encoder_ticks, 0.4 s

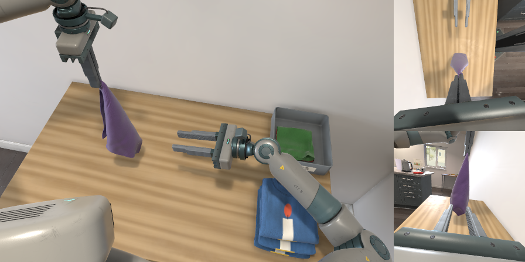R joints 46 43 -55 115 -66 40 -51, 517 10 223, -1 98 -21, 100 1 0, 40. L joints 116 45 -87 109 115 -104 -12, 520 233 409, 0 0 -100, -98 -18 0, 2. Torso joints 718. Base. Camera 55 -149 961, 57 13 -81, 26 -97 2
2571,2537,1420,3360,1293,2508,1468,40,3365,2561,1060,3287,3351,868,1907,2,718,0,0,2048

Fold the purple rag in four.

2571,2537,1420,3360,1292,2508,1467,40,3356,2561,1070,3287,3348,863,1847,5,718,0,0,2048
